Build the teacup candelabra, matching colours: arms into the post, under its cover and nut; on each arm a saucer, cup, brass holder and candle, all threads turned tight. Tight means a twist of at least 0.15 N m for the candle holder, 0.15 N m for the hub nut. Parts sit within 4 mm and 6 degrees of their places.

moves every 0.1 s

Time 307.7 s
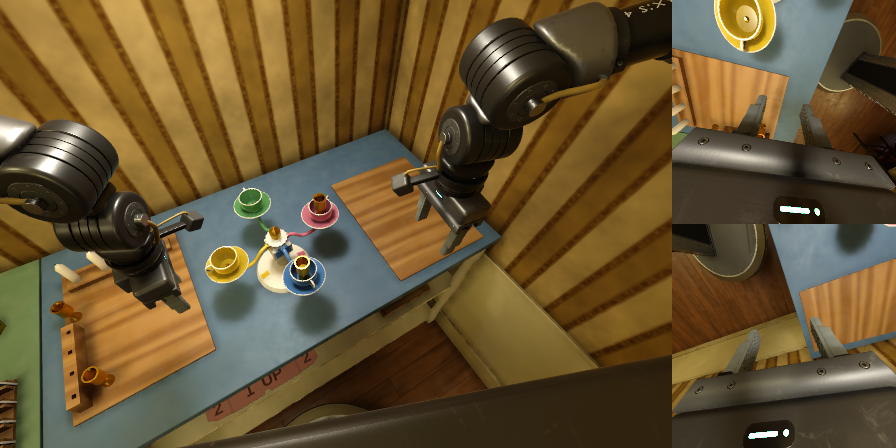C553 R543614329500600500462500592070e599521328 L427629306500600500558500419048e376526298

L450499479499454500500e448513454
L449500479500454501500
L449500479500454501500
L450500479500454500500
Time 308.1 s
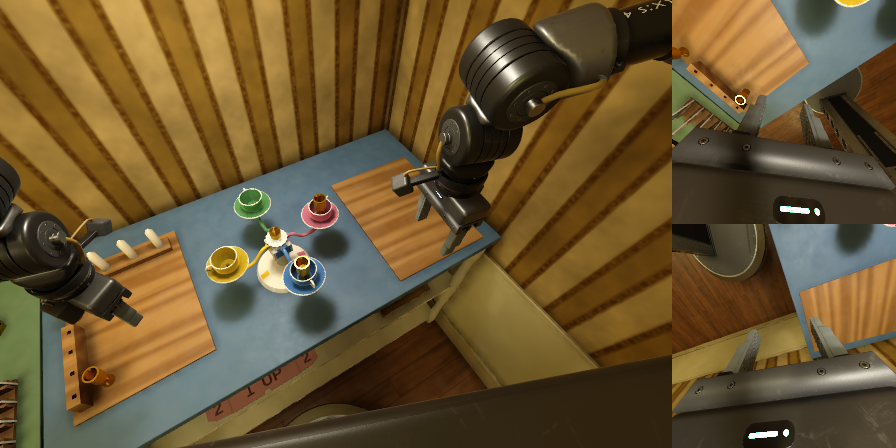C553 R543615329500600500462500592070e599521329 L405630297500600500596500473048e356531277

L450501479499454500500
L453503480499455501500e475511446
L457508482500455501500e481513451
L462513484500454501500e484521455
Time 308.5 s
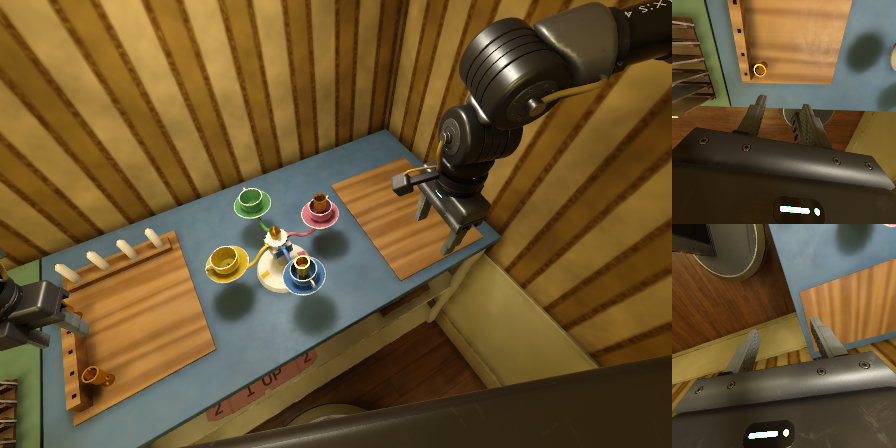C553 R543614329500600500462500592070e599521329 L385631289501600500592500539048e343537253

L468520487500454500500
L475527490500455500500
L483536493500455501500e497523490
Re500501500 L489543496499454501500e499525499
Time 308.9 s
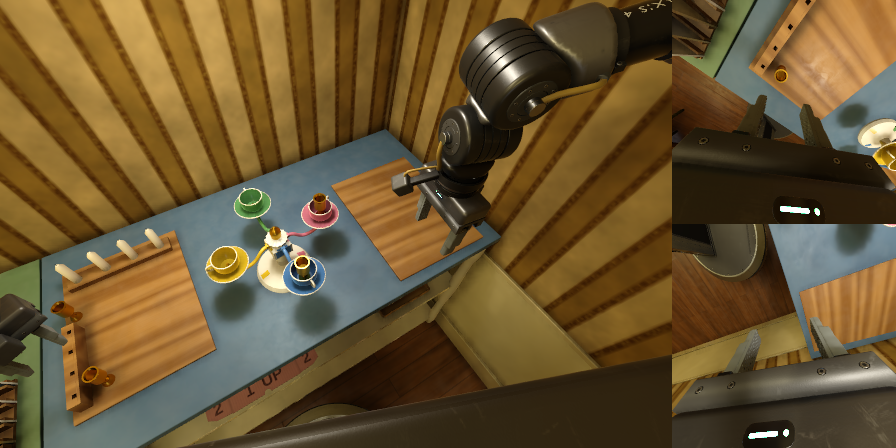C553 R543614329500600500462500592070e599521329 L374642284501600500547500588048e340546242

L495548498499454500500
L499550500500455500500
L500544500501463501500e503523510
L500533500501472501500e503520507
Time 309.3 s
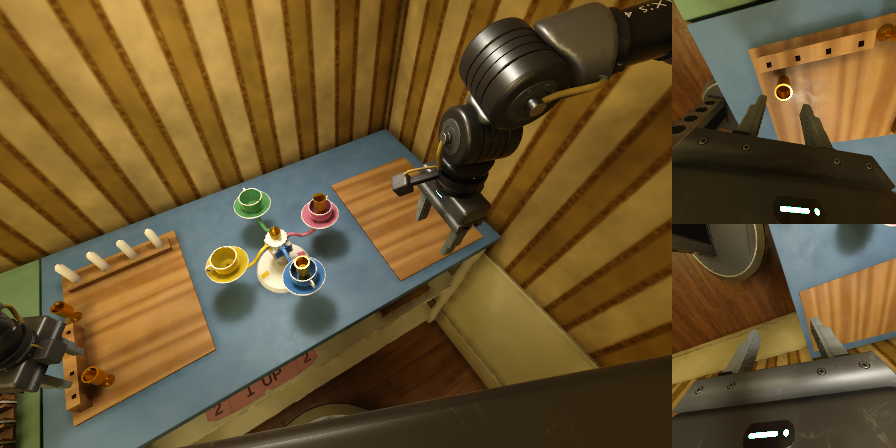C553 R543614329500600500462500592070e599521328 L373663283500600499485501599048e341557246

L501518500501485500500e502509505
hold
L501499500500500500500
hold
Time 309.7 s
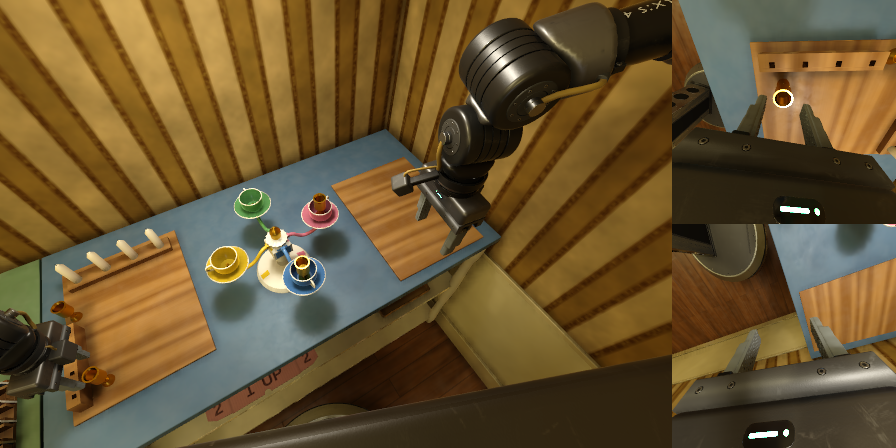C553 R543614329500600500462500592070e599521329 L373667284500600500472500596048e341559248

hold
L500509500
L500519500
L500522499
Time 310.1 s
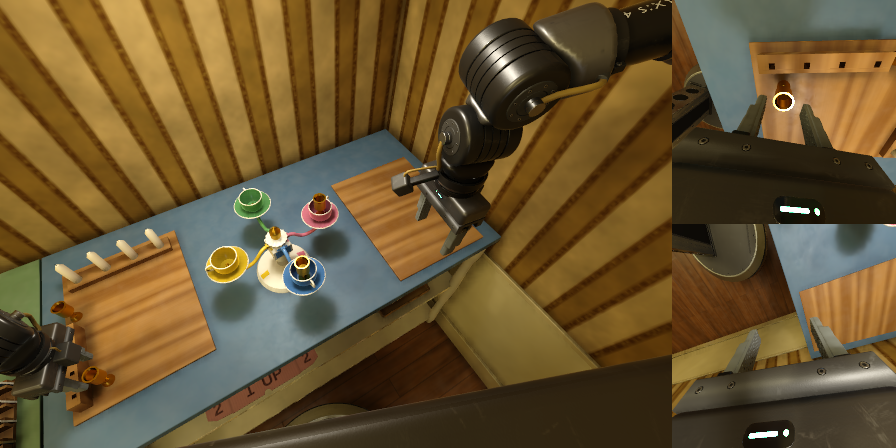C553 R543614329500600500462500592070e599521329 L373671284500600500472500596048e342561249

L501519500
L501514500
L500509500
hold
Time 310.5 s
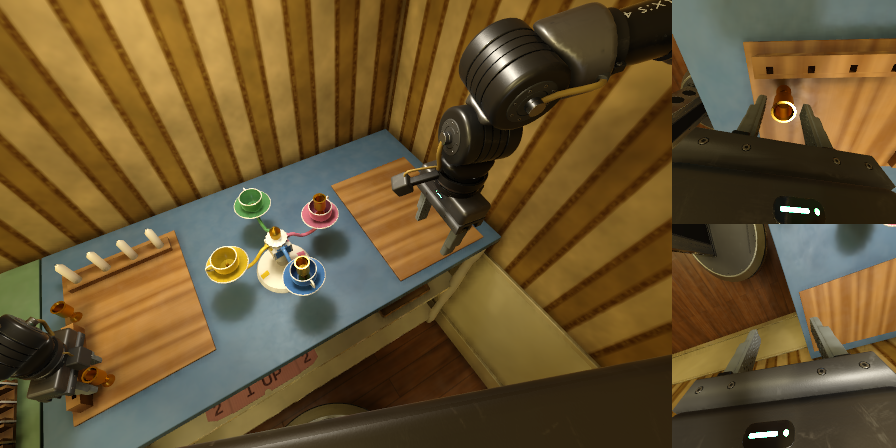C553 R543614329500600500462500592070e599521329 L373678283500600500472500596048e343564251

hold
hold
L500500500500500500460
L500500500500500500460
L500500500500500500460
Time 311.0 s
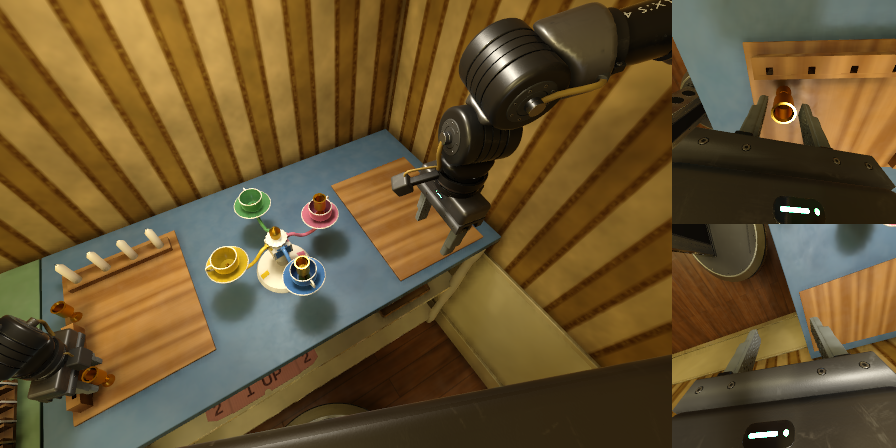C553 R543614329500600500462500592070e599521329 L373678283500600500472500596037e343564251

L500500500500500500463
hold
hold
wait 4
L500485500500499500500
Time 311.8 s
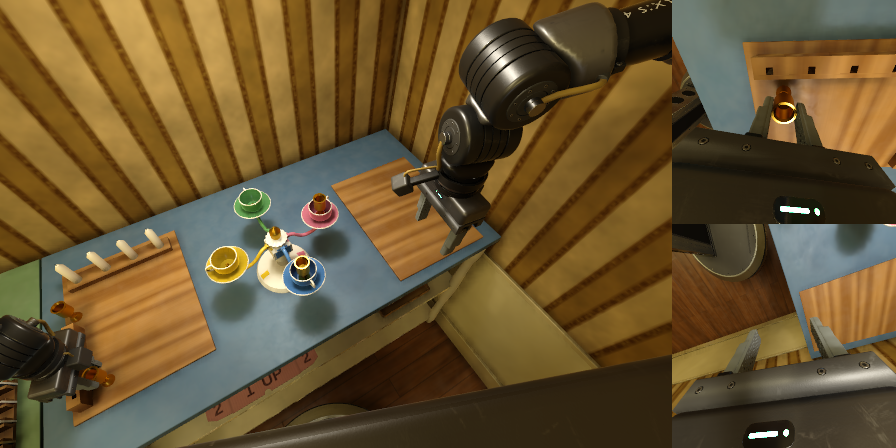C553 R543615329500600500462500592070e599521329 L373677283500600499472500596030e343564251

L500469500500498500500
L501456500500494500500
L501449500500489500500
L503446503500484500500
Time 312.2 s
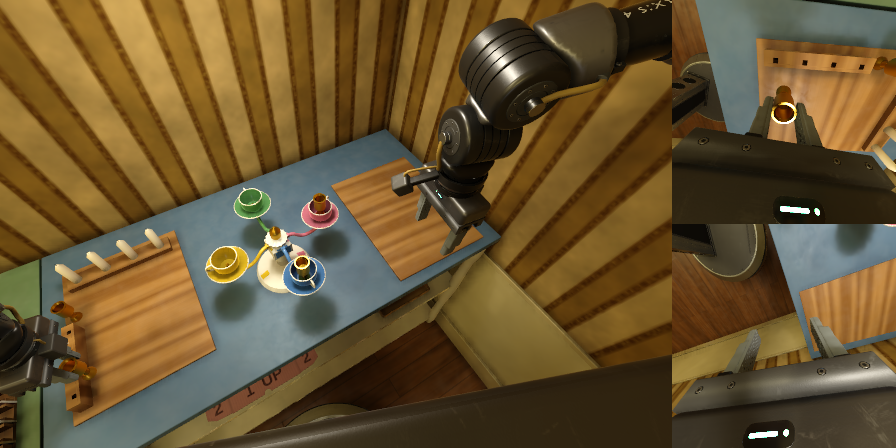C553 R543614329500600500462500592070e599521329 L373658284500600500461500592030e341557245

L506449507499482500500e498481497
L513457519499481500500e502482517
L522465530499480500500e507483534
L528475539499481500500e511485547
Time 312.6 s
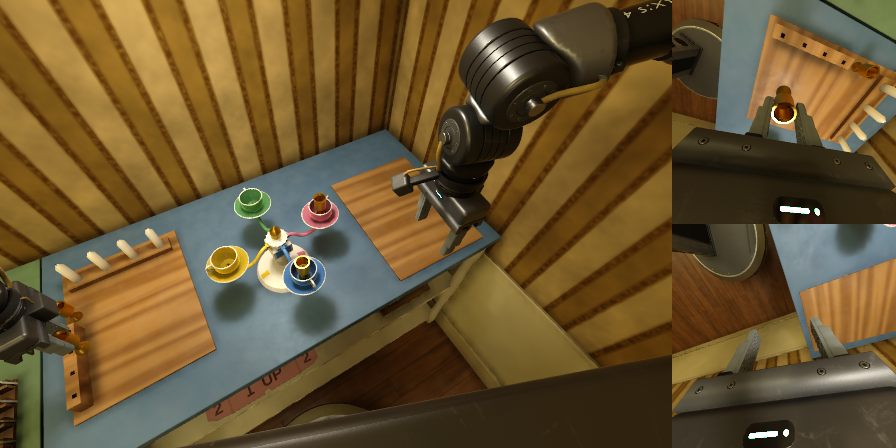C553 R543614329500600500462500592070e599521329 L380641293500600500437500577030e342550250

L531483542500482500500
L532490543500483499500
L532493543500484499500e524490550
L532495544500484500500e530486552
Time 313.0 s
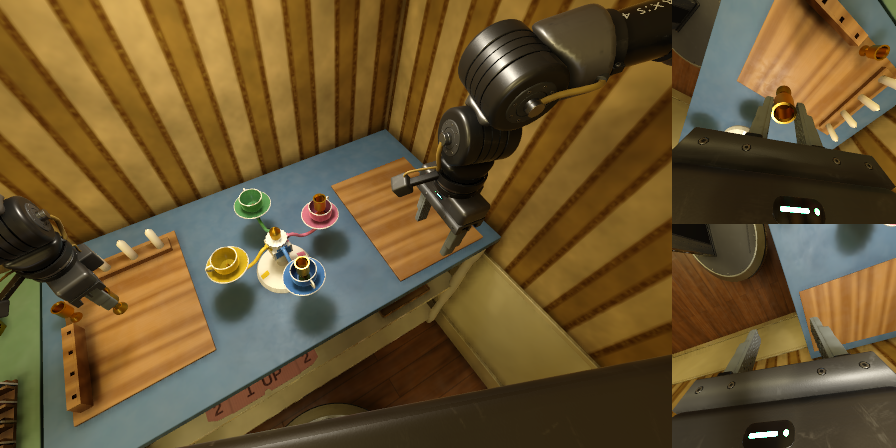C553 R543615329500600500462500592070e599521329 L393637311500600499420501560030e350545272

L532494545500484500500e530488547
L532494544500484500500
L533494544501484500500
L532496544501485500500
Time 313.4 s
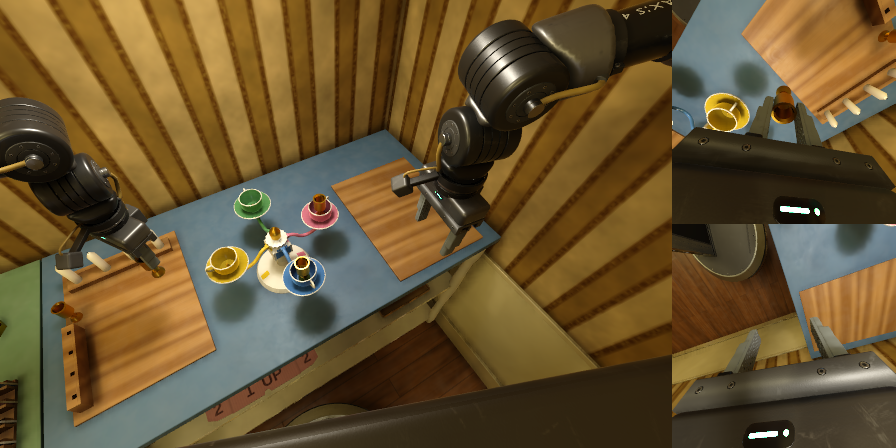C553 R543615329500600500462500592070e599521329 L407635330500600500408500539030e364542290

L532495544500485500500e539490536
L532495544500484500500e542488534
L532493544501484500500e543494531
L532494544501485500500
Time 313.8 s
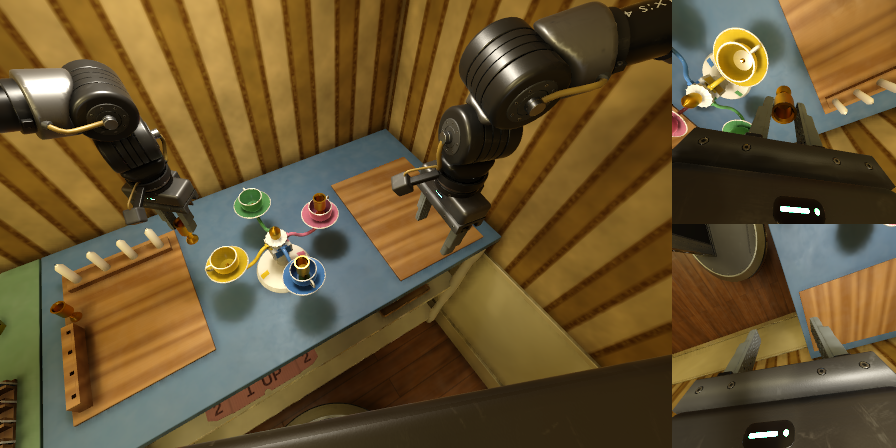C553 R543614329500600500462500592070e599521329 L421632349500600499401500517030e382539305

L532495543501485500500
L531495543500484500500
L531495544500484500500
L532495544501485500500
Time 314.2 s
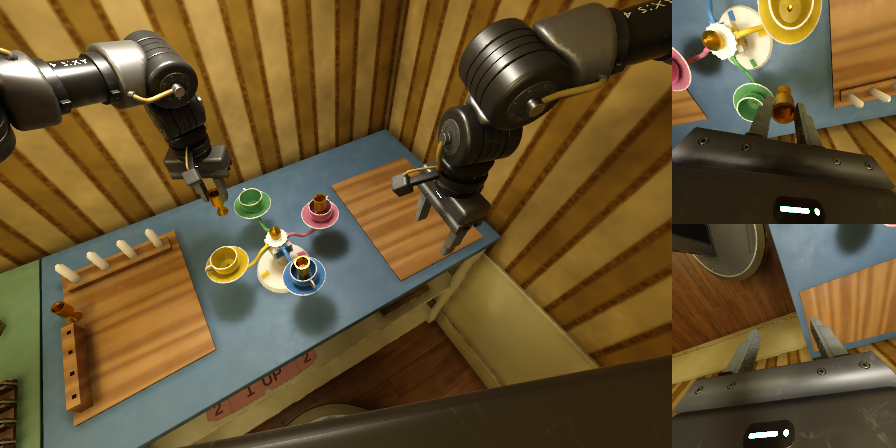C553 R543615329500600500462500592070e599521329 L435631367501600499400501494030e403542316

L531495543501485500500e571506518
L526496537500486501500e573507512
L521497530501489501500e569513505
L512498518
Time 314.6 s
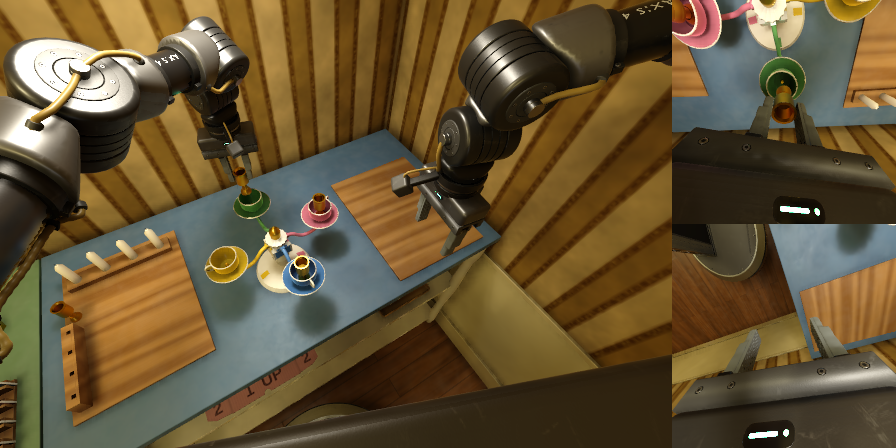C553 R543615329500600500462500592070e598521329 L445629381500600499403500476030e433546321

L503496508501498500500
hold
L497500499
hold
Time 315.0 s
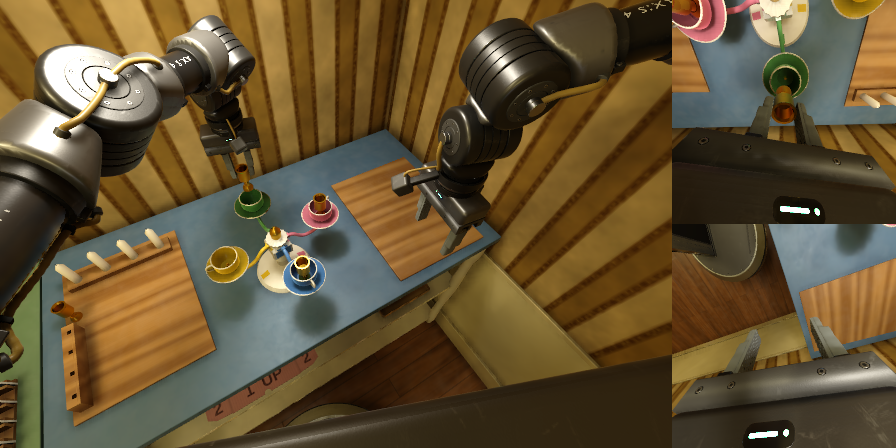C553 R543614329500600500462500592070e599521329 L446629382501600500403501475030e438547321

hold
L502507496500483500500
L502515493500467500500
L500520492500466500500
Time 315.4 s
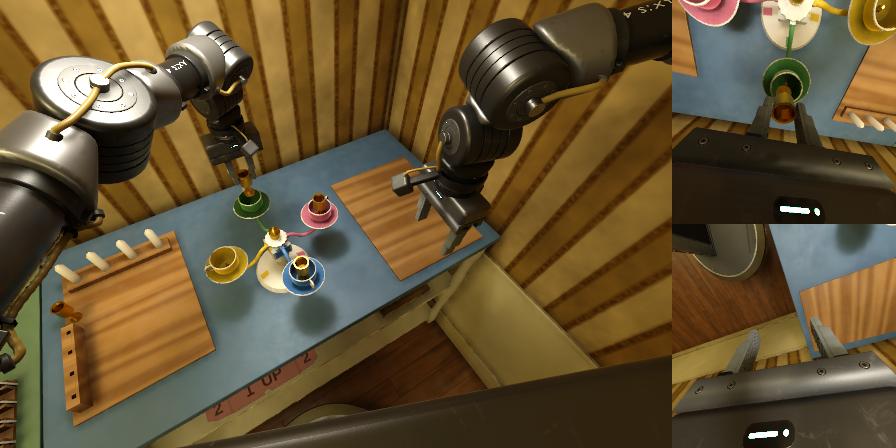C553 R543615329500600500462500592070e598521329 L446633380500600500415500448030e436550321

L499520494500475500500
L500516497500487500500
L501513499
L501508500
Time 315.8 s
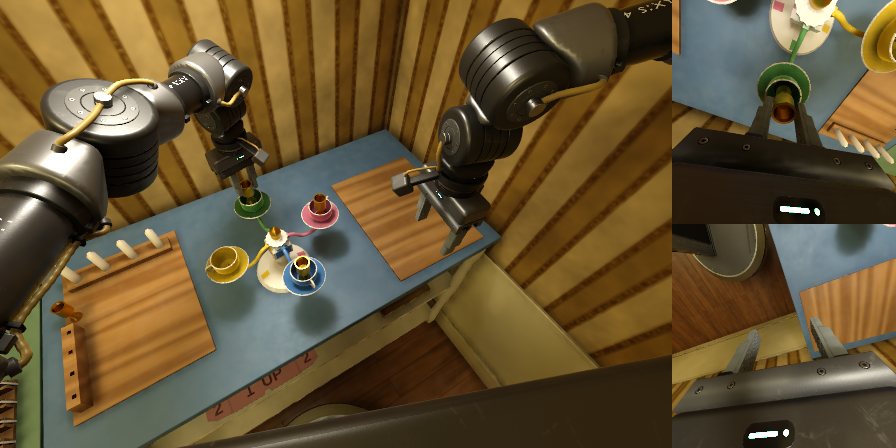C553 R543615329500600500462500592070e599521329 L446640379500600500425500434030e435555321

L501506500500500500500
L499504500
L499504500
hold
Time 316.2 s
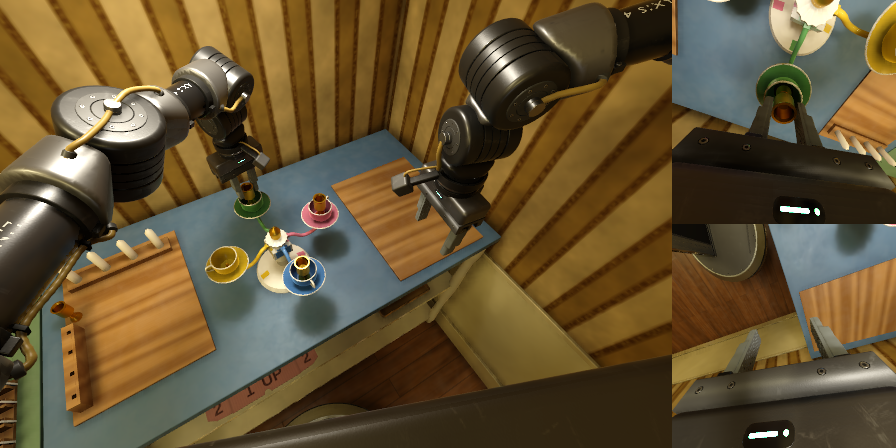C553 R543615329500600500462500592070e599521329 L446642379501600500425500434030e436557321

hold
hold
L500501500
L500503500500503500500
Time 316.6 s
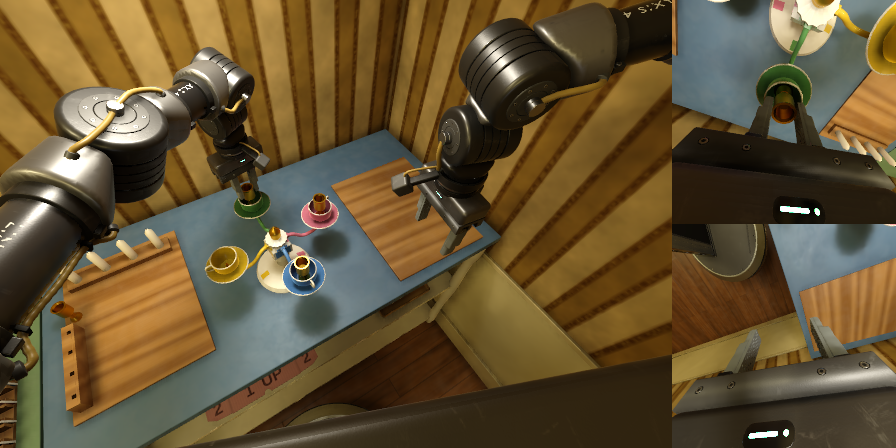C553 R543615329500600500462500592070e599521329 L446642379501600500425500434030e437557321

L500503500500522500500
L500501500500543500500e490488501
L500501500501553500500
L500501499501556500500
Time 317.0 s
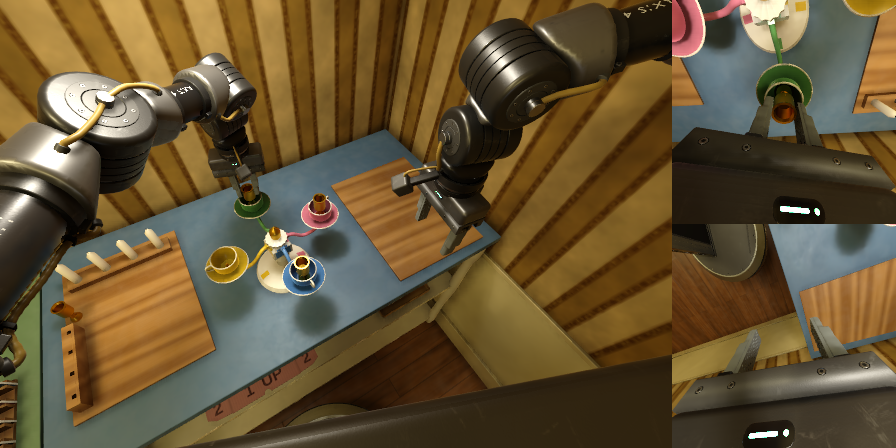C553 R543615329500600500462500592070e599521329 L446642380501600500400501490030e433554321

L500500499500556500500
L500501500500555501500e502499501
L500501500500555501500
L500501500500555501500e503501500
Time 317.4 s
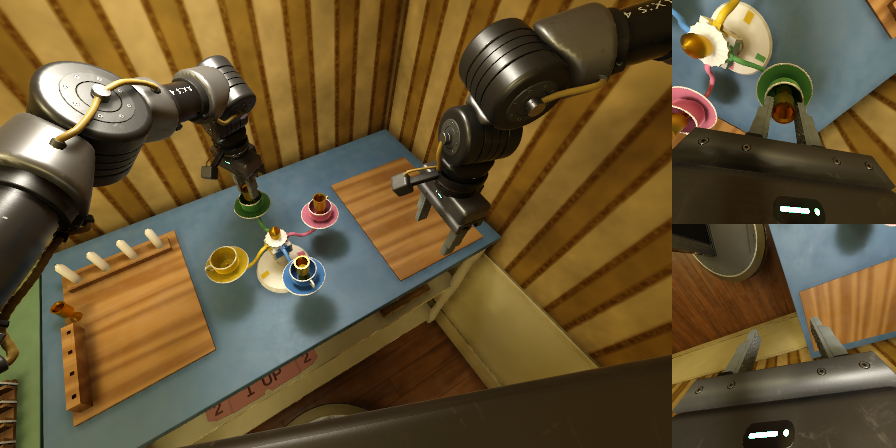C553 R543615329500600500462500592070e599521329 L446642380500600500425500566030e432551321

L500500500500556501500e503500500
L500501500500555500500e502502500
L500501500500554500500e502502500
L501500500501555500500e499501500
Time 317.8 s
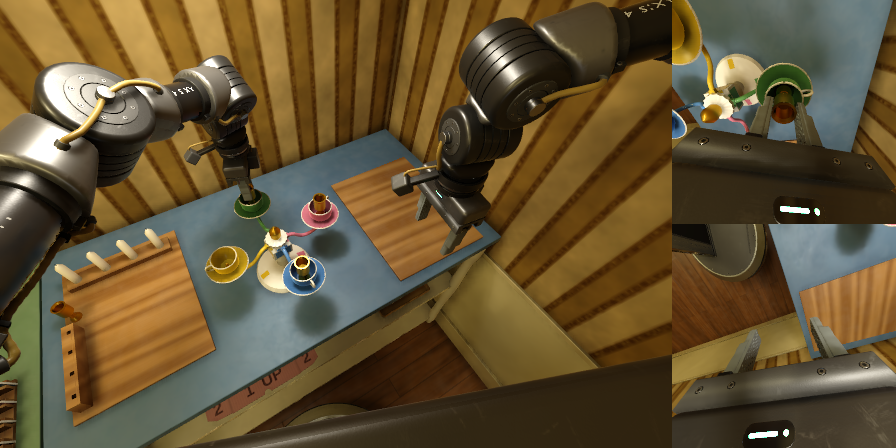C553 R543614329500600500462500592070e599521329 L446642380500600499495501600030e433551321

L501500499501555500500e499501500
L501501499500556500500
L501501499500556500500e500500501
L501500499500556500500e500501499
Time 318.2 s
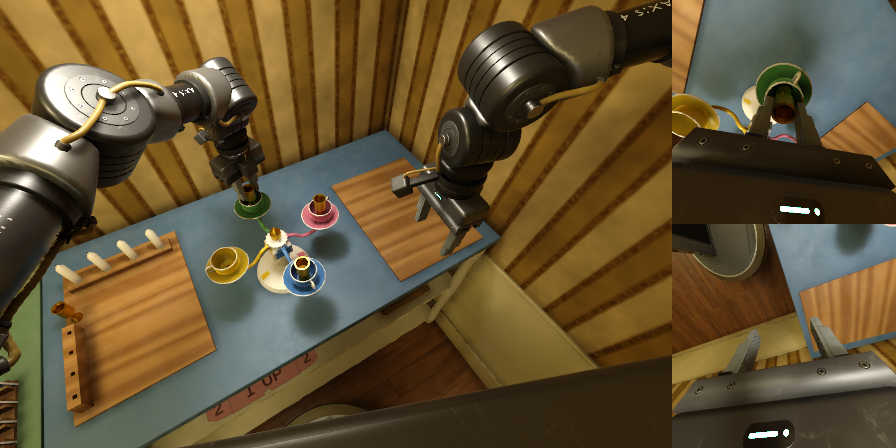C553 R543615329500600500462500592070e599521329 L446642380500600500570500571030e433551321

L501500499500555500500e500500500
L501500499500555500500e500500500
L501500499500556500500e500500500
L501500499501555500500e498502500
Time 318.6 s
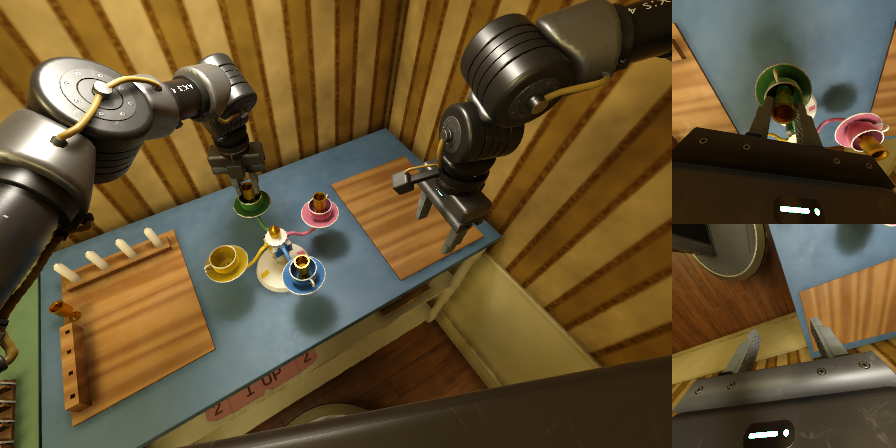C553 R543614329500600500462500592070e599521328 L446641380500600500600500499030e433550321

L500500498501556500500
L500500498500556500500e498499500
L500499498500556500500e500502500
L500498499500555500500
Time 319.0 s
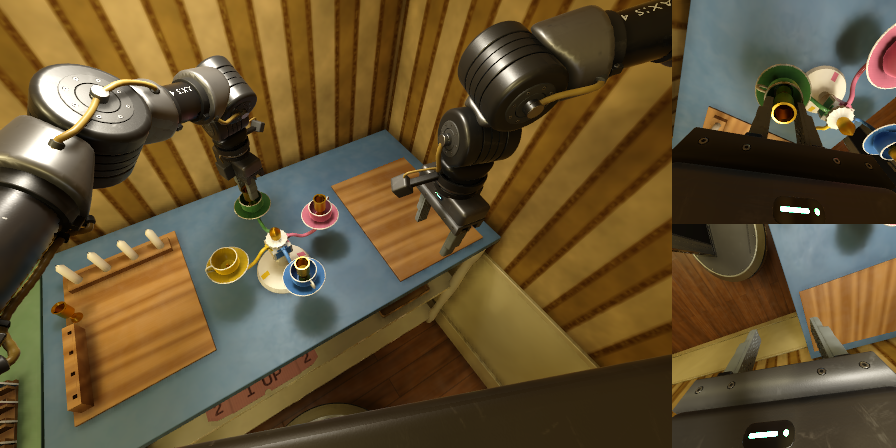C553 R543616329500600500462500592070e599522329 L446644379500600500568500426030e432553321

L500498499500555500500e499498500
L500497499500556500500e499501500
L500496499500556500500
L500495499500552500500
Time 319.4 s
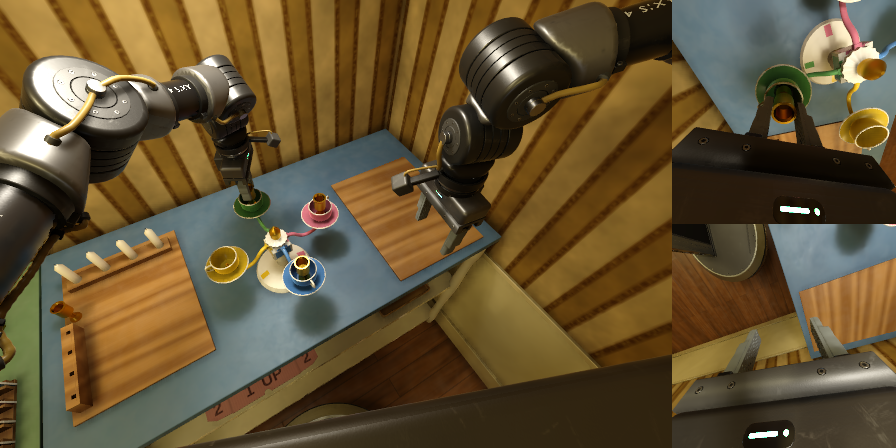C553 R543614329500600500462500592070e599521328 L446642379500600500493500400030e432550321

L499495499500533500500
L499496499500512500500
hold
hold
L500496500500499500510
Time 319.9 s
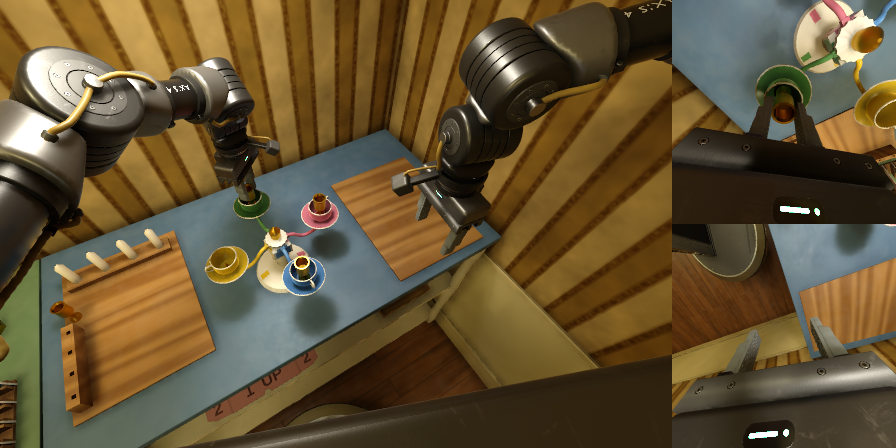C553 R543614329500600500462500592070e599521328 L446642379500600500473500404030e432548321

L500496500500500500509
L500496500500500500500
hold
L500501499500496500500
